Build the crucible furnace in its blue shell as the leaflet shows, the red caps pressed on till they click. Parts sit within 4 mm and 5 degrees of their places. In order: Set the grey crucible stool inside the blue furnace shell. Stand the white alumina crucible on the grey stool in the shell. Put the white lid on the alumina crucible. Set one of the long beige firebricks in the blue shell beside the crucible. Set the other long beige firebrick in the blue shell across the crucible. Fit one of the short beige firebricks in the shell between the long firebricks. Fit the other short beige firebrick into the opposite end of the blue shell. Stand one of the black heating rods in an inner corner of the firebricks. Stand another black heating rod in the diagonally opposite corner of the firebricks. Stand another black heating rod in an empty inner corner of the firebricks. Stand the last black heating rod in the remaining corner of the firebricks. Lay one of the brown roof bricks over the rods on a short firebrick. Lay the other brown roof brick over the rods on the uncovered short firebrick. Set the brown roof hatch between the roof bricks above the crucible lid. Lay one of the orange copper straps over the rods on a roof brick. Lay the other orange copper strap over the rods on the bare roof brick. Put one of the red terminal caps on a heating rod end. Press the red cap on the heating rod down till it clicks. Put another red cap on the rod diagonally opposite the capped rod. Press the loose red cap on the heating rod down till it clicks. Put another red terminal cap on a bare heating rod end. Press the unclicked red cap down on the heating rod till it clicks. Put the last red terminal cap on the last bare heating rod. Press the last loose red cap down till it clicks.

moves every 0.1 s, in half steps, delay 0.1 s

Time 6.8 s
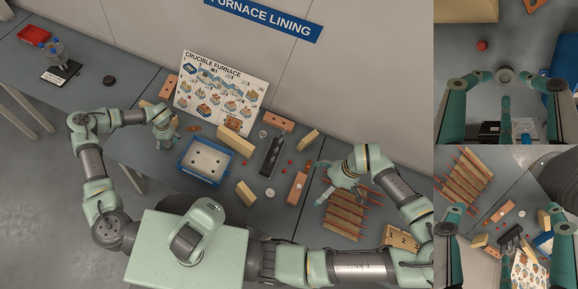C563 R612715319500600500402500518142t500418647i571541647m429541647e625639252 L459781390500600500600500508054t500536646i531483646m469483646e402697357

L499534498
L499520498
hold
L499502498
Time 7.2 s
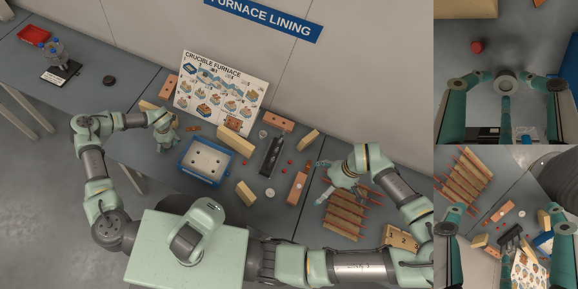C563 R612715319500600500402500518142t500418647i571541647m429541647e625639252 L459787390500600500600500508054t500536646i531483646m469483646e403701357

hold
hold
hold
Lt500496500i496502500m504502500
hold
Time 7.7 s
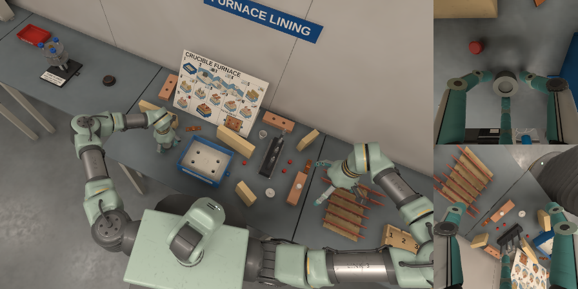C563 R612715319500600500402500518142t500418647i571541647m429541647e625639252 L459788390500600500600500508054t500535646i531483646m469483646e403701357

Lt500496500
Lt500496500i496502500m504502500
Lt500496500
Lt500496500i497502500m503502500
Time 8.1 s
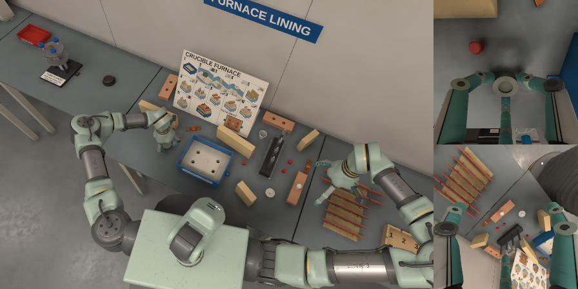C563 R612715319500600500402500518142t500418647i571541647m429541647e625639252 L459788390500600500600500508044t500530646i526485646m474485646e403701357

Lt500496500i496502500m504502500
Lt500499500i498501500m502501500
Lt500495498i493504497m507504497
Lt500491496i488507495m512507495
Lt500489496i487508494m513508494
Lm513507495
L499486498t500491497
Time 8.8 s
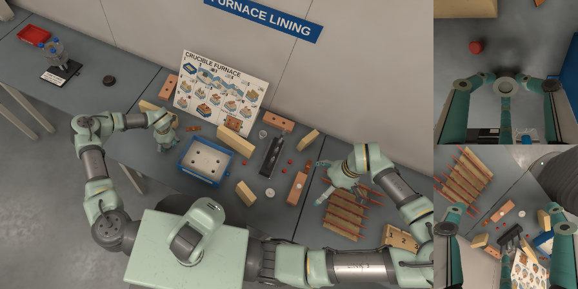C563 R612715319500600500402500518142t500418647i571541647m429541647e625639252 L459788390500600500600500508038t500527646i524486646m476487646e403701357

L499468498
L505440496500504500500i487507495
L514412491500510500500
L533394482500518500500
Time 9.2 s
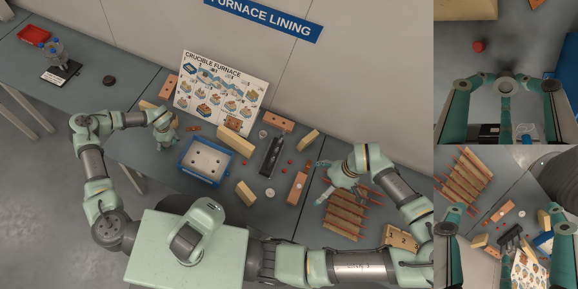C563 R612715319500600500402500518142t500418647i571541647m429541647e625639252 L459783390500600500600500507038t500527646i524487646m477486646e402699357

L557390471500526500500
L585404460500532500500
L606428449500536500500
L621456442500536500500
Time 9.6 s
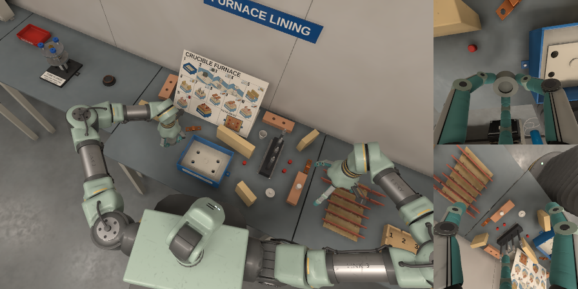C563 R612715319500600500402500518142t500418647i571541647m429541647e625639252 L469766386500600501600500493038t500527646i524487646m476486646e405689358

L628478439500536500500
L630496438500536500500
L627510437500536500500
L615526443500532500500
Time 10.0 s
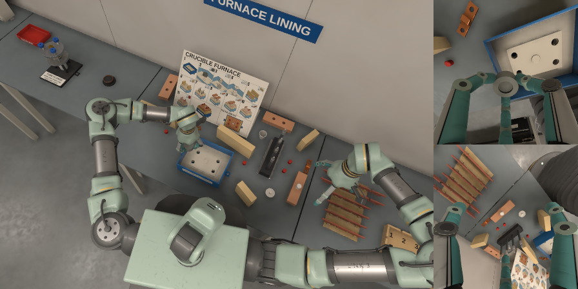C563 R612715319500600500402500518142t500418647i571541647m429541647e625639252 L489763376500600501596500474038t500527646i524487646m476486646e420686363

L595538453499526498500
L568546465499518498500
L541548478499512498500
L519540489500508500500
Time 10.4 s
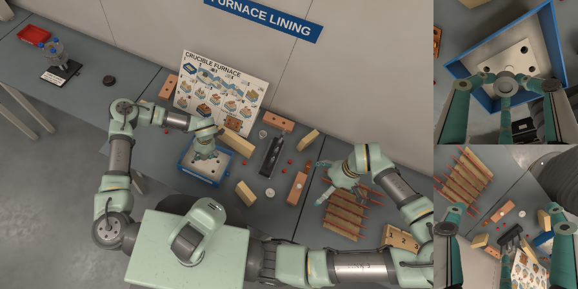C563 R612715319500600500402500518142t500418647i571541647m429541647e625639252 L505769369500600500592500460038t500527646i524487646m476486646e436690366

hold
hold
hold
hold
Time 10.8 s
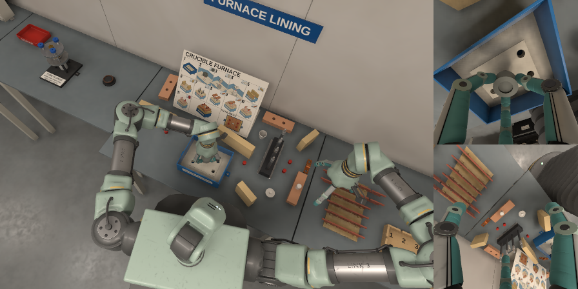C563 R612715319500600500402500518142t500418647i571541647m429541647e625639252 L506774368500600500591500458038t500527646i524487646m476486646e439693367

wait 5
L496510497501500497500
L495522498
L494528496
L495526498
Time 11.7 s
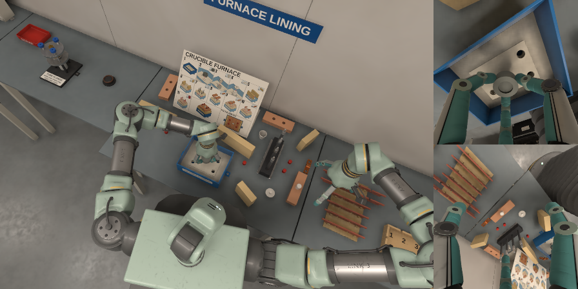C563 R612715319500600500402500518142t500418647i571541647m429541647e625639252 L506775368501600500591500458038t500527646i524487646m477486646e439694367

L496522497
L497520499
L497514499
L497506499
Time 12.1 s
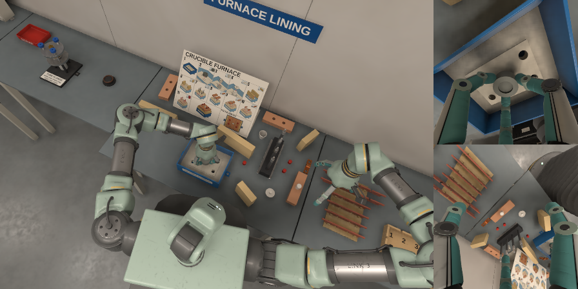C563 R612715319500600500402500518142t500418647i571541647m429541647e625639252 L506779368501600500591499458038t500527646i524487646m476486646e439697367

hold
hold
hold
Re515522504
Re529544504
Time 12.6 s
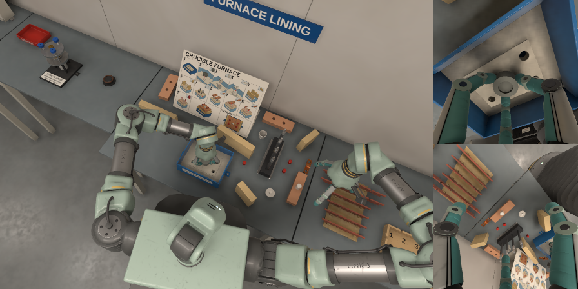C563 R612715319500600500402500518142t500418647i571541647m429541647e625639252 L506780368501600500591499458038t500527646i524487646m477486646e439698366

Re540564505 Li487506495m512507495
Re541568507
Re538568511
R499500489t500507500i494497500m506497500e533566504 Lt500494498i492504497m507504497
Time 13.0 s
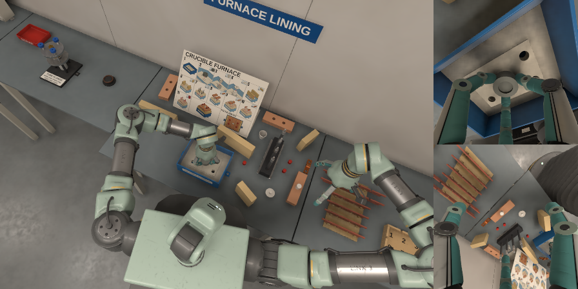C563 R612715319500600500402500518142t500418647i571541647m429541647e630647252 L506780368501600500591499458038t500527646i524486646m476487646e439698366

R505510473500502500500t500512500i490494500m510494500e529564486 Lt500499500i499501500m501501500
R508518456500504500500t500511500i490494500m510494500e525562468 Lt500501500i501500500m499499500
R513524447500506500500t500509499i491495499m509495499e520562459 Lt500503500i502499500m498499500
R512524446t500506500i491495500m509495500e520572459 Lt500504500i503498500m497498500
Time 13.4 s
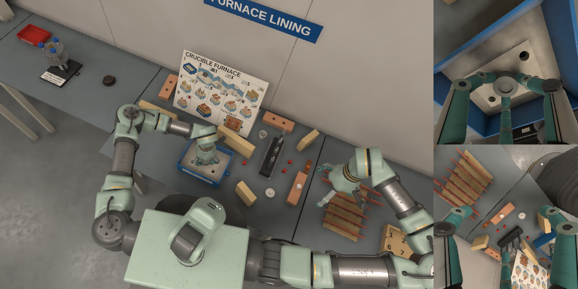C563 R613717316500600500402500519124t500430647i560535647m440535647e635658249 L506780368501600500591499458041t500529646i525486646m475486646e439698366

R513526447499506498500t500505500i490495500m510495500e519576462 Lt500506500i505497500m495497500
R513524447499506498500t500505500i490494500m510494500e519586465 Lt500507500i507496500m493496500
R510526451499506498500t500507500i490494500m510494500 L497492499t500506500
R507530455500506500500t500508500i490494500m510494500 L497484499
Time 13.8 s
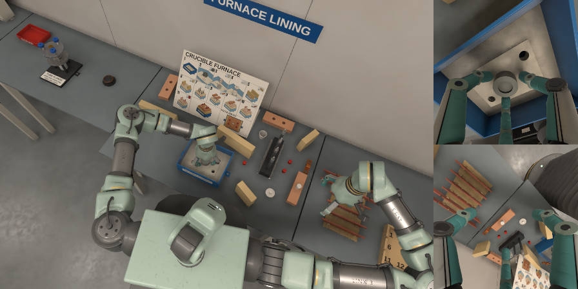C563 R615721307500600500403500523102t500437647i549529647m451529647e638670242 L506780368501600500591499458054t500535646i531482646m469483646e439698366

R506534457500506500500t500508500i490494500m510494500 L497474499
R506536457499506498500t500508500i490494500m510494500 L497468499
R500532473499508498500t500508500i490494500m510494500e495502476 L490464503
R488522508499508498500t500509500i489494500m511494500e514548529 L477458511
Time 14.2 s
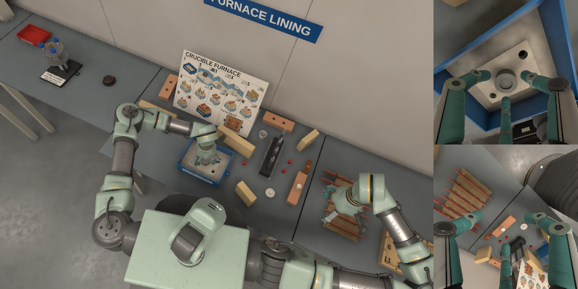C563 R617727301500600500403500526077t500447647i537522647m463522647e638675235 L506777368501600501591499458060t500538646i533481646m467481646e438696367

R478514546500510500500t500511500i495497500m505497500e531612587 L465454524
R469508570500510500500t500512500i495497500m505497500e532656636 L454450533
R464504586501512502500t500512500i497498500m503498500 L441454544
R457500596501514502500t500505499i492495498m508495498 L425456551
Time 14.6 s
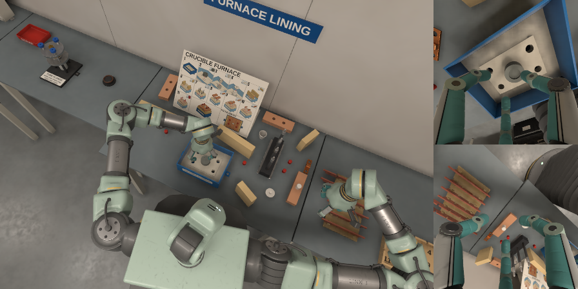C563 R614730308501600500405501531056t500460647i530517647m470517647e641686243 L500770372501600500591499458060t500538646i533481646m467481646e434691366

R449496606500516500500t500520493i473485487m527485487 L409458561
R445494617500518500500t500504499i496498499m504498499 L398460569
R445494626499520498500t500517495i485491493m515491493 L391462574
R445496630500520500500t500494504i515508506m485508506 L387464578
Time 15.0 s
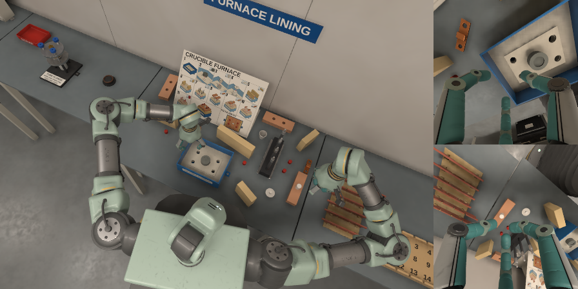C563 R607730325499600500408499539025t500473644i515509642m485509642e640702269 L487764382501600500591499458060t500538646i533481646m467481646e422686364

R447498631499520498500t500494503 L387466578
R447498631502522499500i514508505m486508505 L386466581
R447496630502522499500 L385468579
R445496630502522499500 L385468579
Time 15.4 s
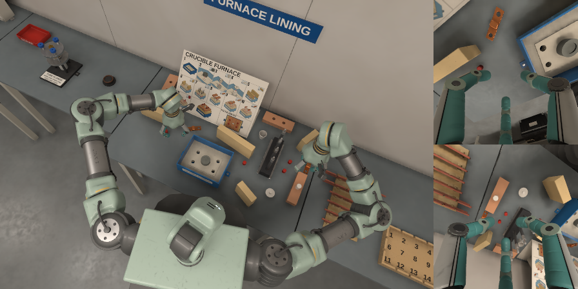C563 R599730346500600499413500549045t500469647i526515646m474515646e634702291 L469759395501600500591499458060t500538646i533481646m467481646e411682360

R445496630502520499500 L384468577
R445498630502520499500 L385468579501500502500
R447498631502522499500 L389472578
R447498630502522499500 L393476573
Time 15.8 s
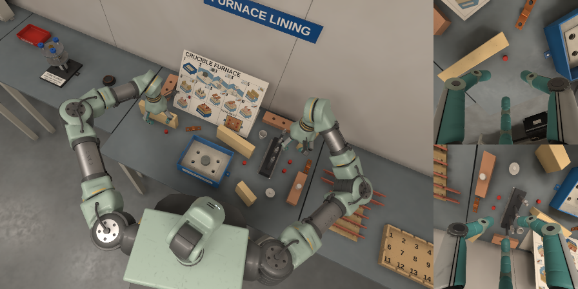C563 R590730368500600499419500559047t500468647i527515646m473515646e623701310 L451754408501600500591499458060t500538646i533481646m467481646e404680357

R447502630502520499500 L408482564
R448510629502520499500e393472596 L428490548
R450526623502520499500e390476586 L453498531
R455550615502520499500e389484578
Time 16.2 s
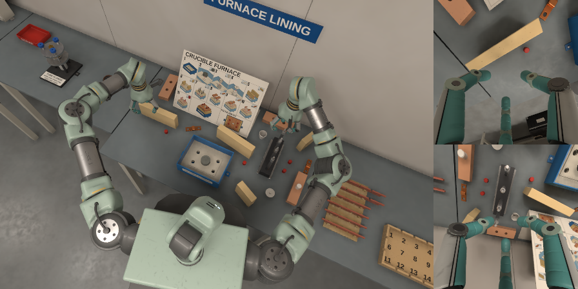C563 R582731389500600499427501568047t500468647i527515647m473515647e608697326 L437752419501600500591499458060t500538646i533481646m467481646e403680357

R462578596503518501500e400506561 L491498504
R471602574503518501500e417522544
R480622547503516501500e440538528
R490634525503516501500e462550514
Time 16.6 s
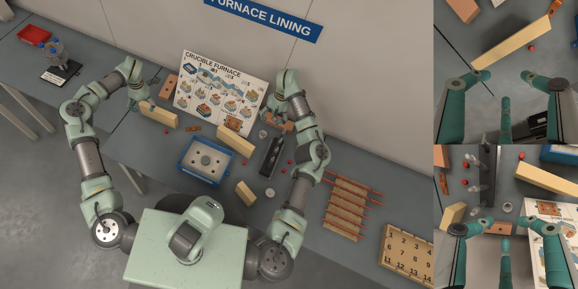C563 R576743405500600499434501575047t500468647i527515647m473515647e593696336 L435752420500600500591500458060t500538646i533481646m467481646e404680357

R497636508503514501500e475562508
R500632500503514501500e479568501
R501614497503512501500
R500590496
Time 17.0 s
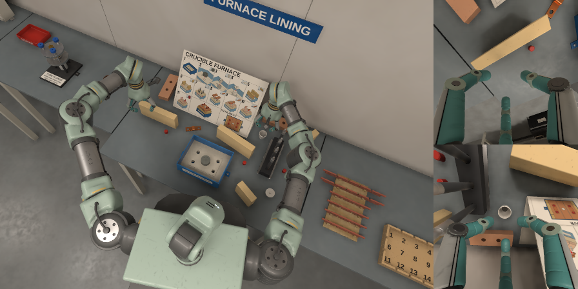C563 R575765407500600499440501580047t500468647i527515647m473515647e589704338 L435752420500600500591500458060t500538646i533481646m467481646e404680357

R500558496
R500530496500502500500
hold
hold
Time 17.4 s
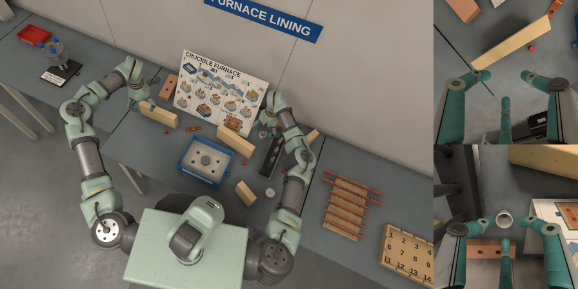C563 R575774407500600500442500582047t500468647i527515647m473515647e587711337 L435752420500600500591500458060t500538646i533481646m467481646e404680357

hold
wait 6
R501494493
L502496495
R501494493
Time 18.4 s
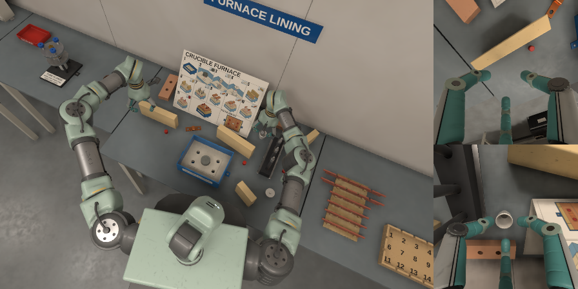C563 R575775407500600500442500582047t500468647i527515647m473515647e587711337 L435752420500600500591500458060t500538646i533481646m467481646e404680357

hold
hold
R502510495
R504526494
R505540493
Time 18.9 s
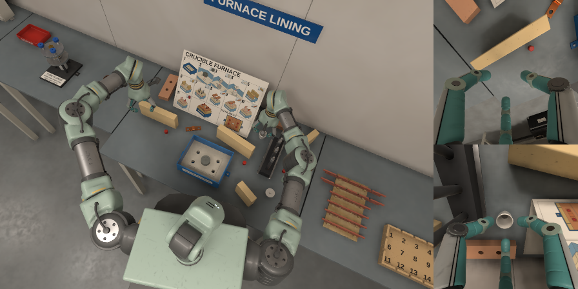C563 R575774407500600500442500582047t500468647i527515647m473515647e587711337 L435752420500600500591500458060t500538646i533481646m467481646e404680357

R504546494 L503498496
R502540495502500499500
R500532496
hold
